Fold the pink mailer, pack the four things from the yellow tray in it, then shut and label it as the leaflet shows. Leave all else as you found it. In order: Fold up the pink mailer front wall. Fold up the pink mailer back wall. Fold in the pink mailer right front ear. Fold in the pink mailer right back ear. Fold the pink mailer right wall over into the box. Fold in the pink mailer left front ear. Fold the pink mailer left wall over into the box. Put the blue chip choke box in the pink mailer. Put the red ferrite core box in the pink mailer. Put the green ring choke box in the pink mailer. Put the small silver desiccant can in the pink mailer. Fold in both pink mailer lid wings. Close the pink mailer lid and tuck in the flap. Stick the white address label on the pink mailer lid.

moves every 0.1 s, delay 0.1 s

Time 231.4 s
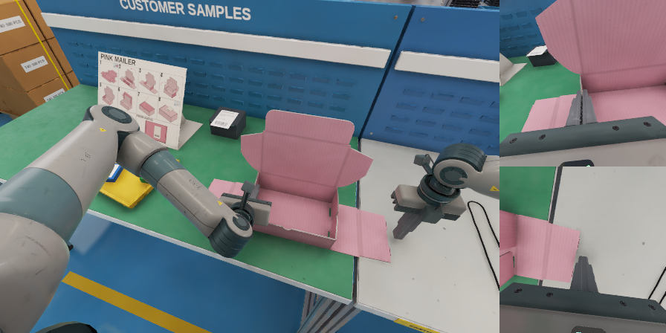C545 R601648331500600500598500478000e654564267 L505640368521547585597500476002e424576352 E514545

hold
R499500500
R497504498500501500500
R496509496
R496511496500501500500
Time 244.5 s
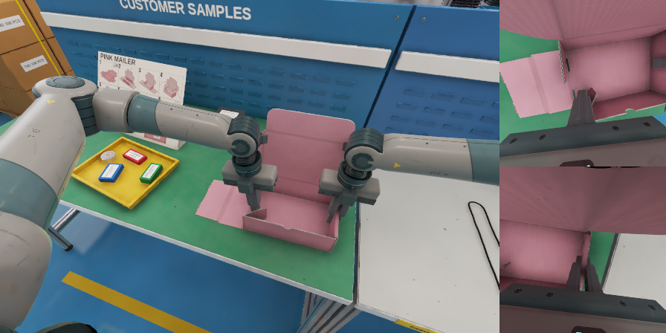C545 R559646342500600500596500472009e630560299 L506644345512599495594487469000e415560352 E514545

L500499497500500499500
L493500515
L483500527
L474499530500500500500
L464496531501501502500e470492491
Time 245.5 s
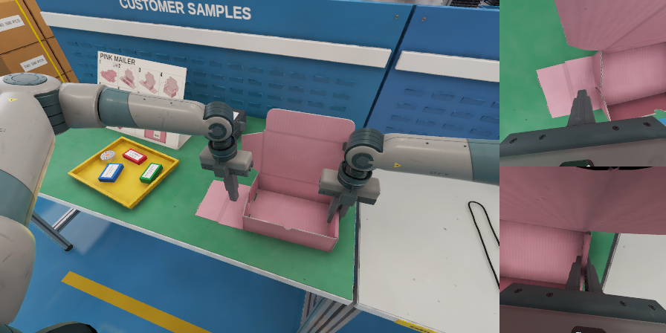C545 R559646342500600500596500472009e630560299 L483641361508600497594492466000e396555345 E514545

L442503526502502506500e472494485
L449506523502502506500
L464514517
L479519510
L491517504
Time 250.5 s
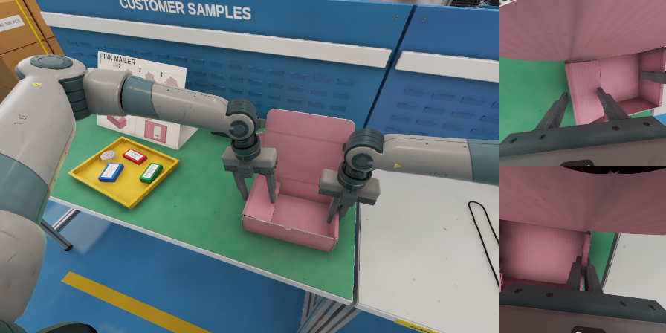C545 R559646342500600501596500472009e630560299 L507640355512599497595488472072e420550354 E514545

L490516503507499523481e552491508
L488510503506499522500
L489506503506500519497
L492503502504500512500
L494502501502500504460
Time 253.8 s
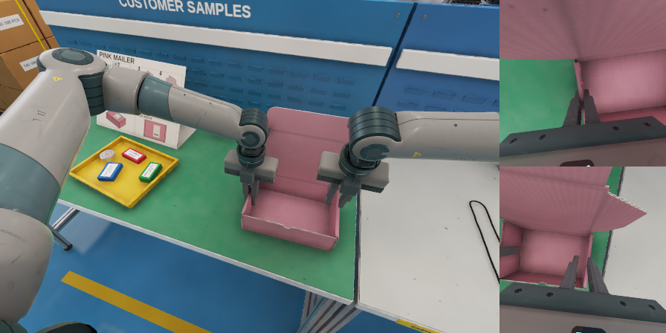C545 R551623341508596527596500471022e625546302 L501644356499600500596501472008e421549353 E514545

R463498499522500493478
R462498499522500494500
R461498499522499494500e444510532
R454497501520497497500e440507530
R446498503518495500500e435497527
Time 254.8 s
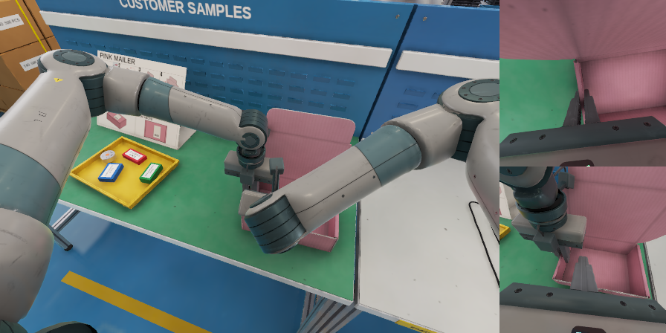C545 R509623345506568573598510482000e578550324 L501645356500600500596500472008e421549353 E514545

R467511505e469497505 L501498499500500500508
R482514503 L501498499
R492516500 L501500498
R499515499 L500501498
R501513499 L499501499
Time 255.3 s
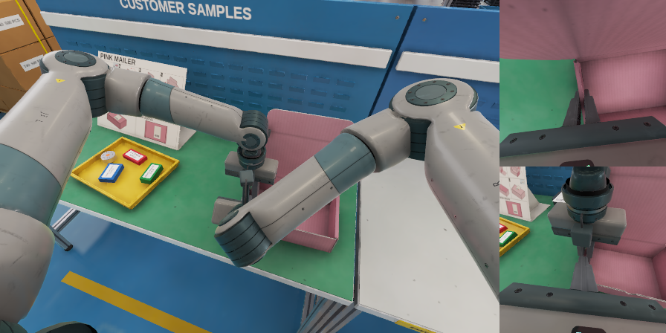C545 R498629347502565576598513486000e568552325 L501645356500600500596500472009e421550353 E514545

R501512499 L499502499
R501513498 L498503499
R501515499 L498504499
R501516499 L498504500
L498505499
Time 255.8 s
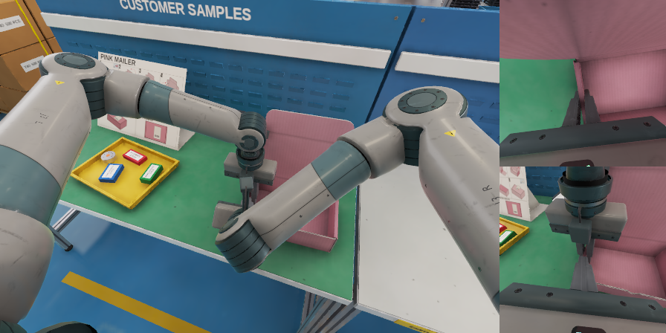C545 R498631348501563578598514487000e568554326 L500646357500600501596500472010e420551354 E514545

R500515499 L498505500
R500515499
hold
hold
R501509499 L499504499500500501513
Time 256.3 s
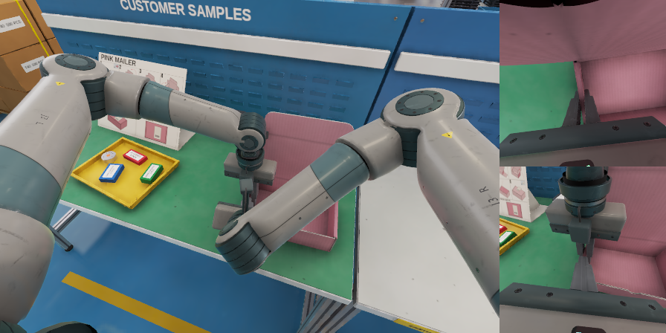C545 R498631348501562578598515487000e567555327 L500646358500600501596500472009e420551355 E514545

R501502499 L499503499
R501495499 L500501499
R503488498496500500500 L502494499
R513485495494500501500 L502481498
R527485492492501502500 L501468497
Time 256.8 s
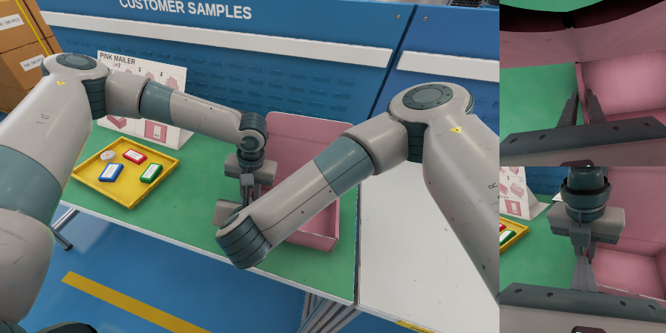C545 R499628346501566575598514486000e570550325 L501646356500600500596500472022e421550353 E514545

R542488490488501503500 L500452498
R552488489485501503500 L497444500e492468496
R558489488482501504500 L485445502500499500500e481467492
R560489487482501505500 L470453502
R560492486482500506500 L453469503500498500500
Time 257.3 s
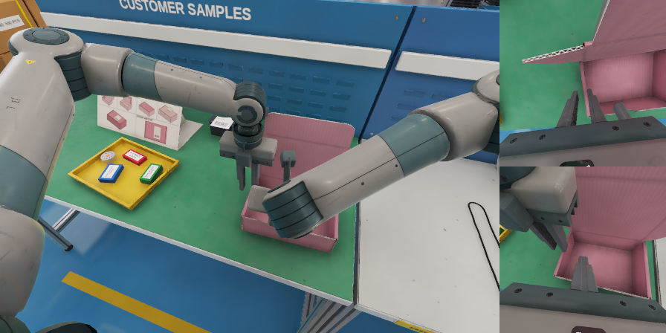C545 R520624342499581559597515482000e599541317 L496625357500600501596500473022e413537350 E514545

R559493485482499507500 L442484504500497500500
R559495485482499508500 L436497506499496500500
R559496485482499509500 L435502509499496501500e444504474
R560496485482499509500 L436504513500497501500
R561495485483499509500 L437505515500497501500
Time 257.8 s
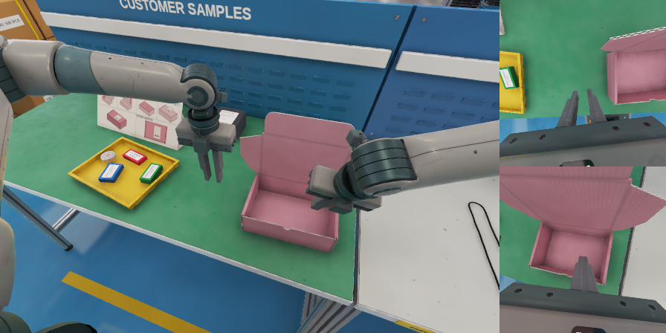C545 R543622337489592538596520479000e628536299 L473621360500600500597500477022e393537342 E514545

R560494484484499508500e551499439 L438506516500497501500
R559493484486499507500e543500442 L437507517500496501540
R559492483489500505500e534499446 L437507518500496500540
R559490482491500503500 L437507518500496500540
R559489481492500502500 L437507517500497500540
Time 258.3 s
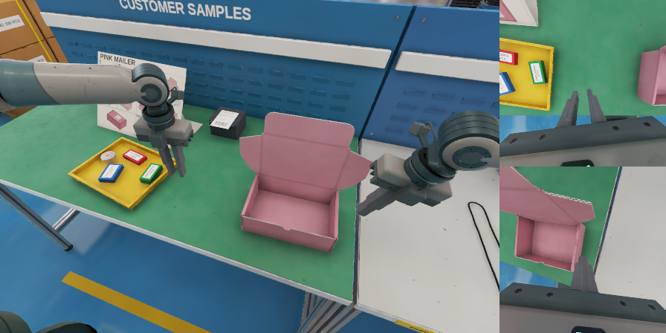C545 R572618330477596517593526474000e653535267 L443624369501600500598499482022e370542327 E514545

R557488481493500502500 L437506517501497501540e474507474
R551490483494500501500 L437506518501497501534e477504475
R542492486495500501500 L438506518501497501500
R527495491496500500500 L438507518500497501500
L437506518500496501500
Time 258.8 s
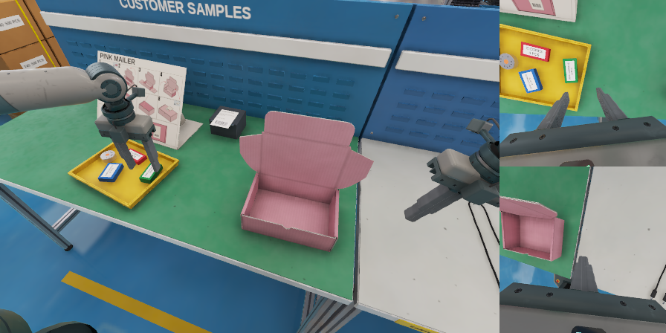C545 R592614324475596509592527472000e660537250 L416627377500600500599500487068e358544315 E514545

L437506518500496500500
L437507518501496500500
L439511519e494503492
L444516520501498501500e499502499
L456521520e504505507
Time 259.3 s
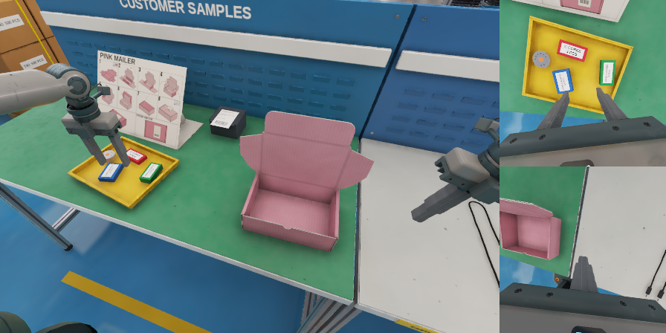C545 R593614324475597508592526472000e660538250 L392631385501600500600499491068e354547309 E514545

L470524518e507508510
L484519512
hold
L499501501501499501500
hold
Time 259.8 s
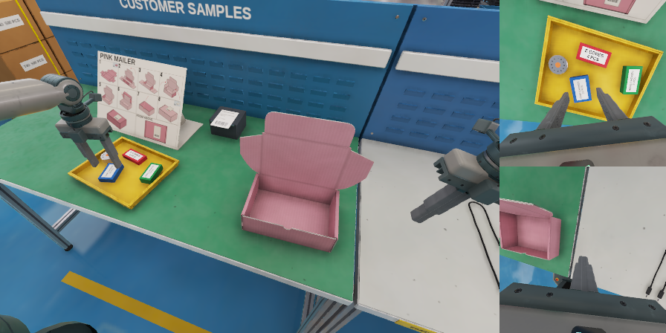C545 R593614323475597508592526472000e660537250 L381639390500600500600500492068e356549311 E514545

hold
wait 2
R501499498
hold
hold
R501500498
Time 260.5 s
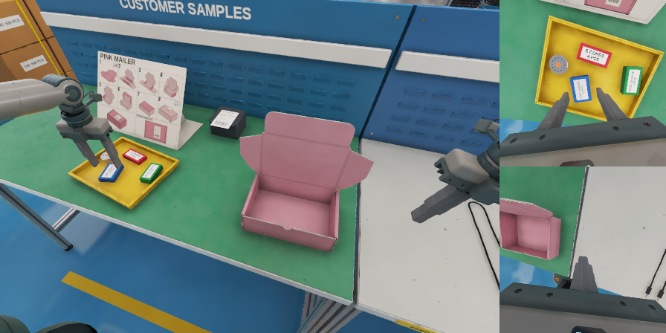C545 R593614323475597508592526472000e660537250 L381639391500600501600500493068e356549312 E514545

R501500499
hold
hold
L498507500
L497515502
L497521502
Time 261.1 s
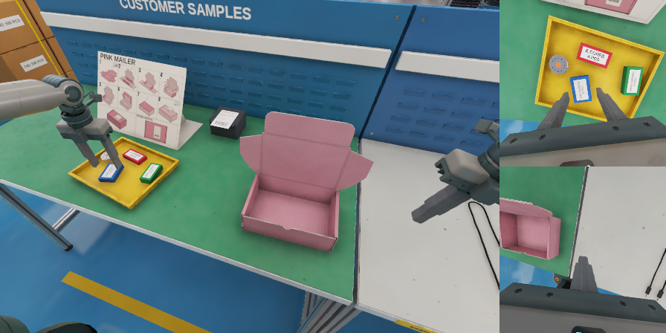C545 R594614323475597508592526472000e660538250 L381641391500600500600500493068e356550312 E514545

L498521501
L499518499
L500514499
L500509499
hold
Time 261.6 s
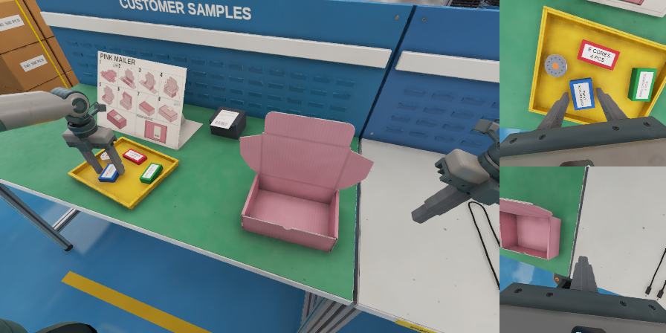C545 R594614323475597508592526472000e660538250 L380649391500600500600500493068e357553314 E514545

hold
hold
L501498499500500500497
hold
hold
L500499499500500500497
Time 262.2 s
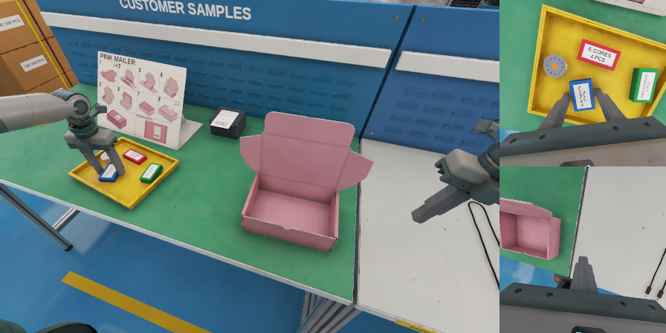C545 R594614323475597508592526472000e660538250 L380649391500600500600500493065e358553314 E514545

hold
L500499499500500500497
hold
L501499499500500500497
hold
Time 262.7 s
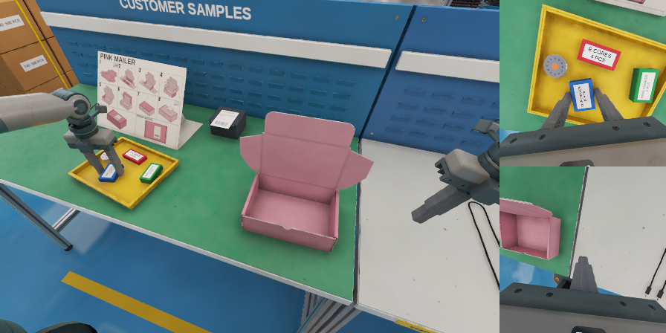C545 R594614323475597508592526472000e660538250 L380649391500600500600500493056e358553314 E514545

L500499499500500500497
hold
L500498499500500500497
hold
hold
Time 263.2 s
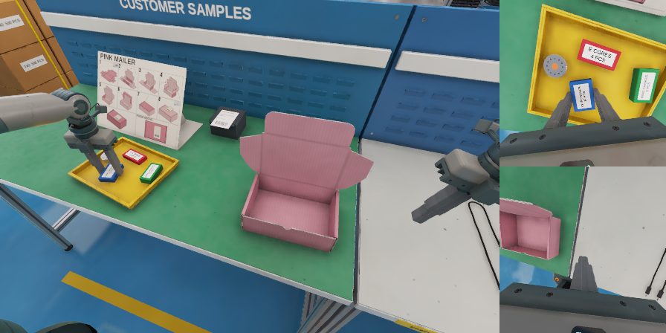C545 R594614323475597508592526472000e660538250 L380649391500600500600500493052e358553314 E514545

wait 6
L501498498
hold
L500497498
hold
L500498499
hold
L501497499
L501489499
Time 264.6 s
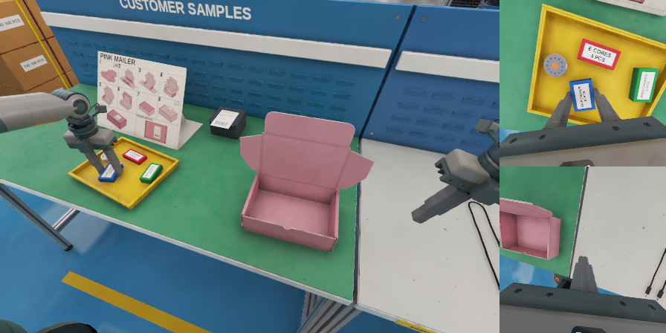C545 R594614323475597508592526472000e660538250 L380649391500600500600500493052e358553314 E514545

L500479498
L499466496
L500458491e493486489
L513457485
L529462480500501500500
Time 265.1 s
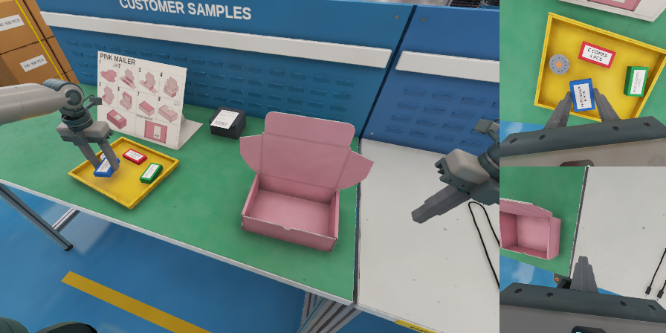C545 R594614323475597508592526472000e661538250 L380638390500600500600500493052e355549310 E514545

L546473479500502500500
L557482480500503500500
L563489481e511493515
L565491482500502500500e514493519
L565492482500502500500e517492522
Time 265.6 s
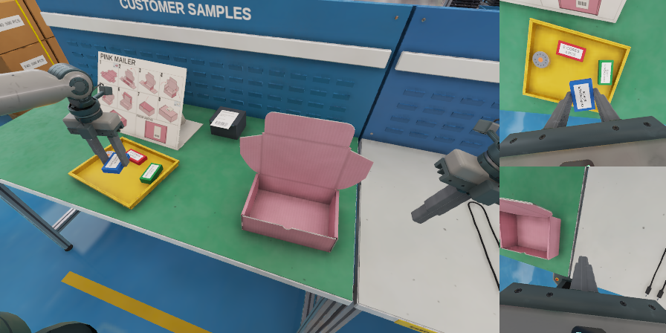C545 R594614323475597508592526472000e660538250 L401629382499600501600501490052e356546312 E514545

L565492481499503499500e519493524
L565492481499503499500e523491527
L565491481499503499500
L565491481
L564492481500502500500
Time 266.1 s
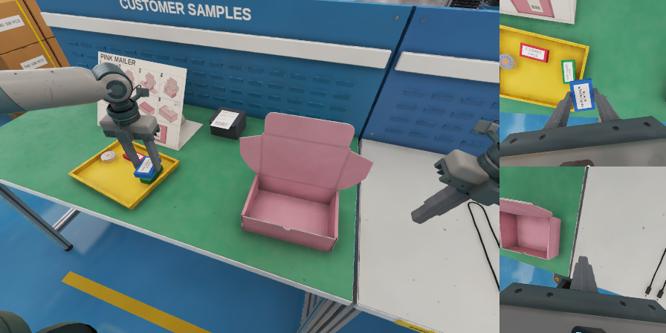C545 R594615323475597508592526472000e660538250 L429626374499600500599501486052e365543322 E514545

L564492481500503500500e535491532
L564492481e540489533
L565491482500503499500
L565492481
L564492482500503499500
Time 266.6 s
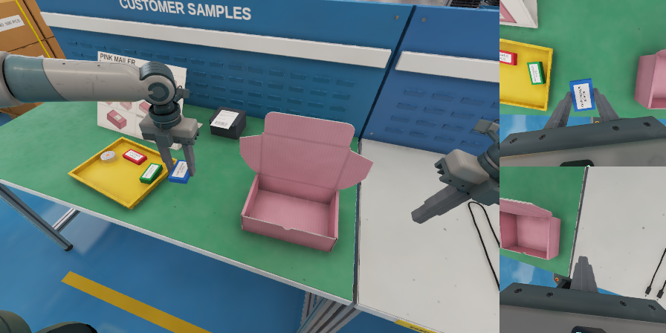C545 R593614323475597508592526472000e660538250 L457622366499600501599501483052e382538336 E514545

L564493482e552492530
L565495484500503499500e557493529
L566497486e560494527
L566498487500503499500e560497524
L565499488e562498521
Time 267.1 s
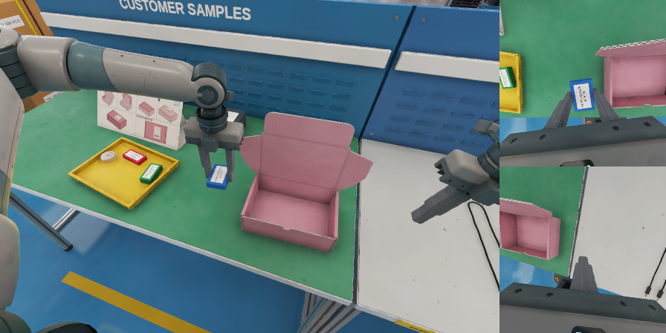C545 R593614323475597508592526472000e660538250 L485621360499600501598501479052e406535348 E514545

L565499488500503500500
L565500488
L565500488500503499500
L565500488500502499500e565503508
L565500488500503499500e566502504
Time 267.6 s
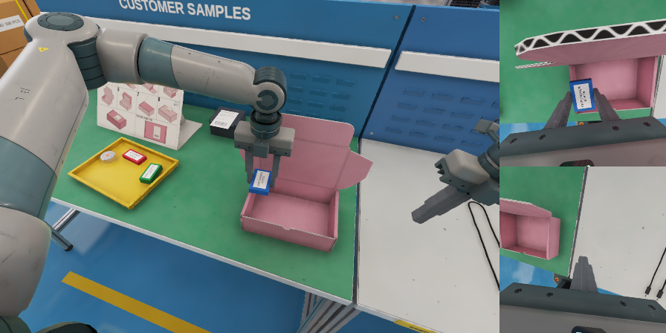C545 R593614323475597508592526472000e660538250 L513621355499600500597501476052e433536354 E514545

L565501488
L564506489501503499500
L560513489
L545530492500502499500
L528545495e532532498
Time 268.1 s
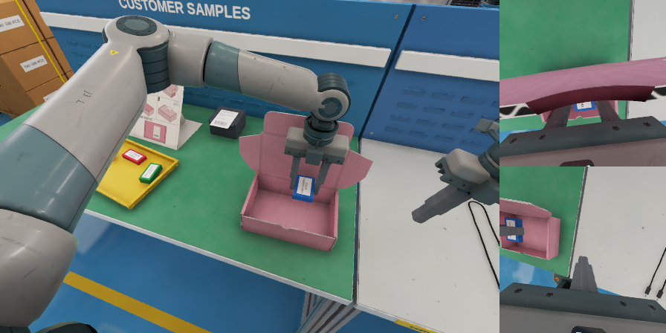C545 R593614323475597508592526472000e660537250 L539623350499600500596501472052e456537354 E514545

L511552498e519532499
Re500502502 L502548499e510530499
L499539499e505526500
Re499498502 L499530499
L499522499
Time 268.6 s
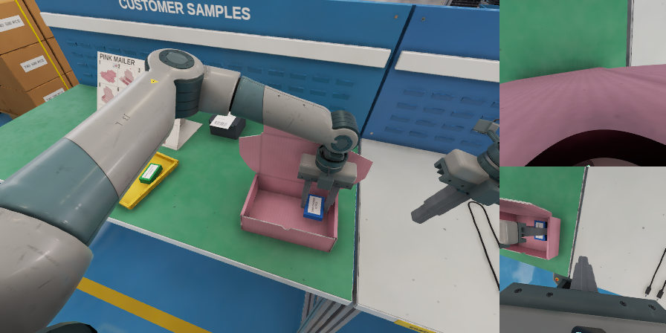C545 R593614323475597508592526472000e660538250 L546643349499600500596501471052e465550353 E514545

L498516500
L498509500
L499504499501500500510
hold
hold
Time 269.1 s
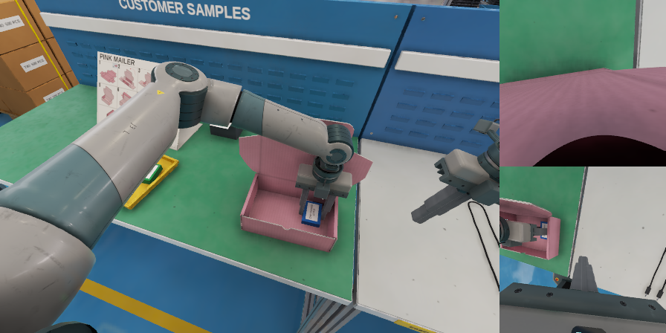C545 R593614323475597508592526472000e660537250 L546650349500600500596500472062e466555353 E514545

L499499500500500500500
hold
hold
hold
hold
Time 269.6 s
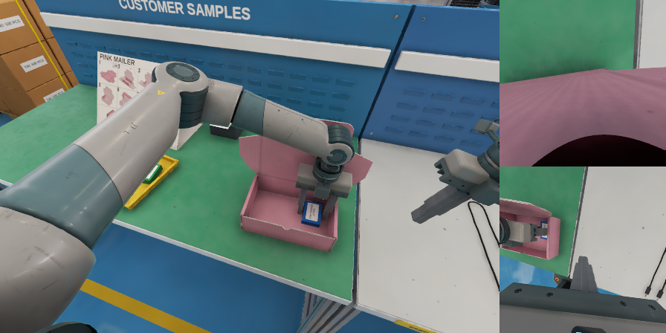C545 R593614323475597508592526472000e660537250 L546650349500600500596501472062e466555353 E514545

hold
L498499499
L497500499
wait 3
L499487499
L499474499
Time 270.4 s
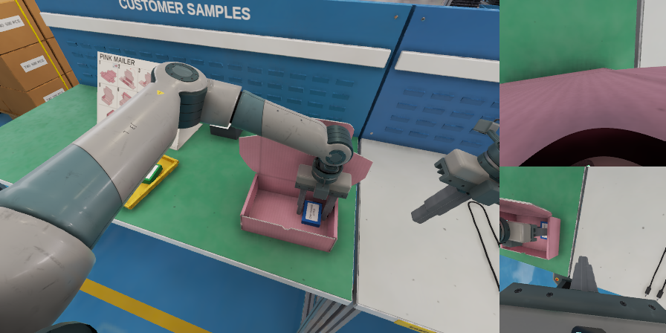C545 R593614323475597508592526472000e660537250 L546650349499600500596501472062e465554353 E514545

L499457500
L498448499e496469500
L492442500500501500500e490463500
L482444501500504500500
L466457505500510500500
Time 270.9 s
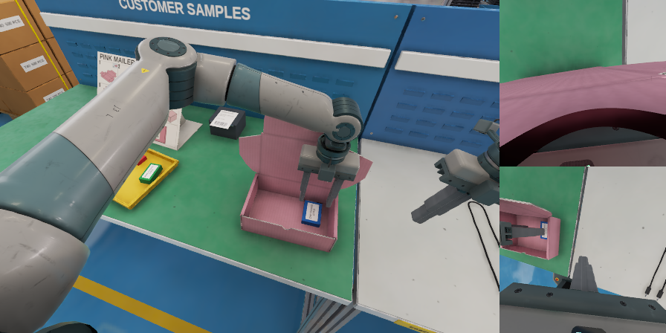C545 R593614323475597508592526472000e659537250 L543629350500600501595500470062e461541353 E514545

L452472507499516500500
L441487509499520500500
L436493510499521500500e439496501
L433497510500521501500
L433498509500522501496
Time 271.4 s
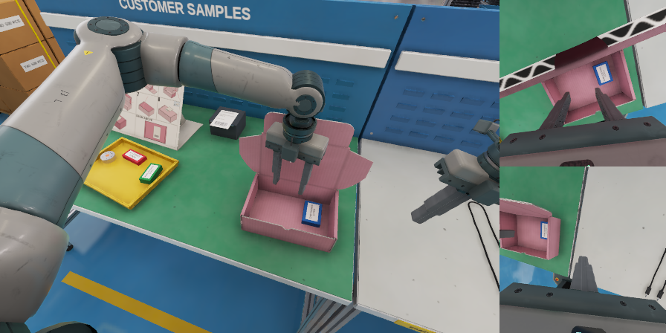C545 R593614323475597508592526472000e660537250 L520621354500600501584500445062e437536354 E514545

L434498509500522501500
L433498510500521501500
L433498510500521501500e437501485
L433499510500521501500e438501482
L434499512500522500500e441502479
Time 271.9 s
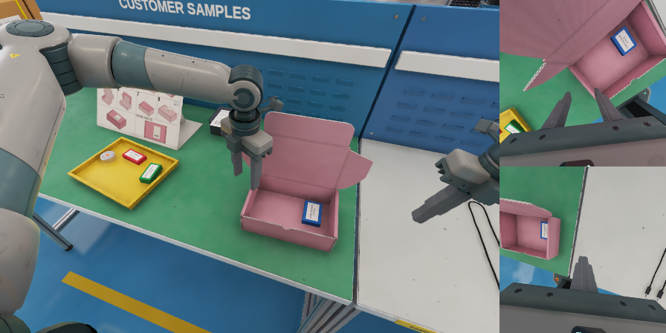C545 R593614323475597508592526472000e660537249 L492621358500600501562501421058e409537349 E514545

L435500515500522501500
L436502520500522501500
L438504524500521501500
L440506528500521501500
L441506531500521501500e466506479
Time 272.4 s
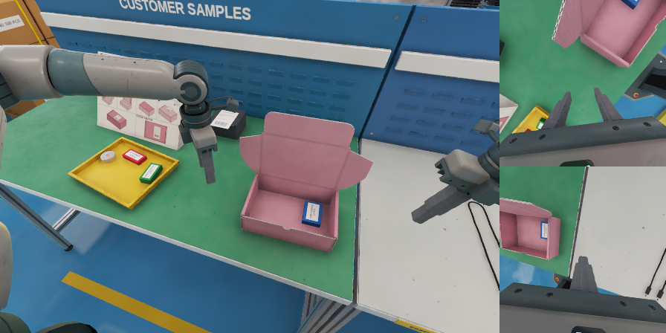C545 R593614323475597508592526472000e660537250 L465622368500600500534500406058e386540339 E514545

L442506532500522501500
L442506532500522500500
L442507532500522500500
L442507532501521500500
L442506533501521501500e484506487
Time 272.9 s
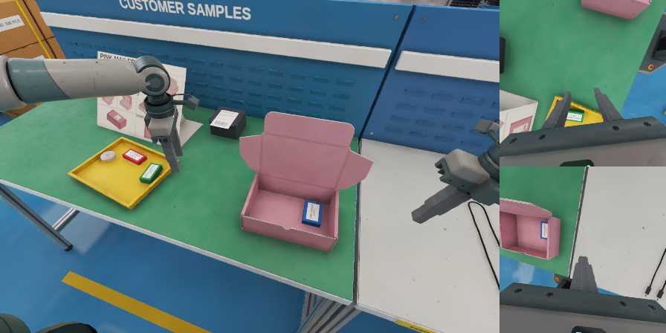C545 R593614323475597508592526472000e660537250 L440625382501600500502500400058e373544330 E514545

L443506532501522501500e488505490
L443506532501522501500e491503492
L443507532501522501500
L443506532501521500500
L443507532501521500500
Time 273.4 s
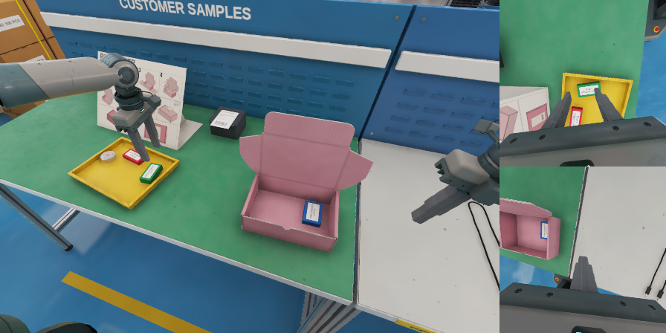C545 R593614323475597508592526472000e660537250 L415629396500600500470500405058e369546326 E514545

L445510532501520500500
L449515532501517501500
L459522528501512501500e514511513
L471525522
L484519513
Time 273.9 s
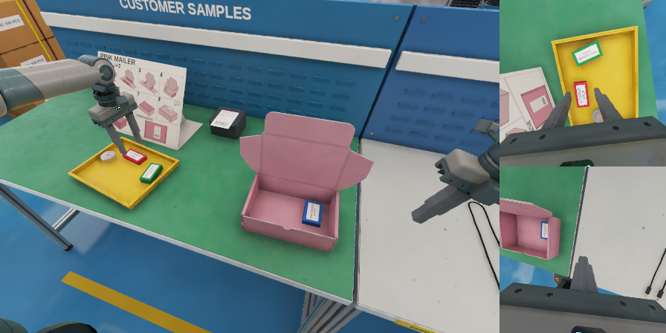C545 R594614323475597508592526472000e660537250 L395636409501600500450500414058e372551329 E514545

L493509506
R500499498
hold
hold
hold
